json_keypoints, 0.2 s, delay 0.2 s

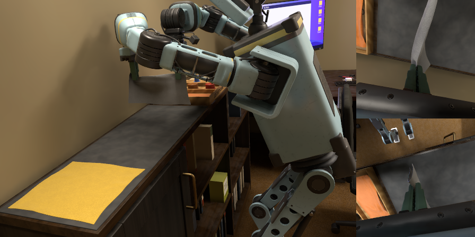R 364 126 173, 0 0 -100, 0 100 0, 2. L 550 128 172, 0 0 -100, -1 100 0, 2. Base. Camera -111 1251 429, 38 -86 -33, -92 -37 -10
{"right": {"points": [364.2, 126.8, 293.3, 364.0, 115.2, 173.4, 364.1, 137.4, 173.3]}, "left": {"points": [549.3, 127.7, 292.2, 549.4, 138.7, 172.2, 549.6, 116.5, 172.2]}, "base": [0.0, 0.0, 0.000]}

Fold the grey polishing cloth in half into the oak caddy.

{"right": {"points": [363.8, 128.0, 293.0, 363.5, 117.4, 173.1, 363.6, 137.4, 173.0]}, "left": {"points": [549.2, 128.6, 292.2, 549.4, 138.5, 172.2, 549.6, 118.5, 172.2]}, "base": [0.7, -39.5, 0.000]}
